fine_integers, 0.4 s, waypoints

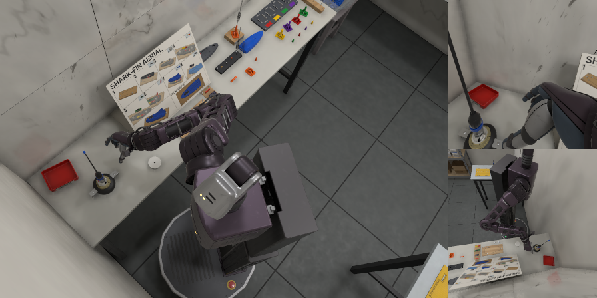R 324 -353 162, 45 23 -86, 44 -90 0, 49, tips 13 -3 104, 13 81 105, 5 36 63, -9 34 56, -18 33 50. Base. Camera 206 175 1389, -20 -34 -92, -96 25 12
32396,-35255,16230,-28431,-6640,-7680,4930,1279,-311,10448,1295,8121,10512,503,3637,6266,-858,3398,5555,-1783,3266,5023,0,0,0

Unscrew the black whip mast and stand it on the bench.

34481,-31586,13959,-29542,-3425,-7952,3148,1277,634,10466,1294,7158,10536,484,3628,6290,-865,3413,5628,-1727,3253,5044,3,4,1
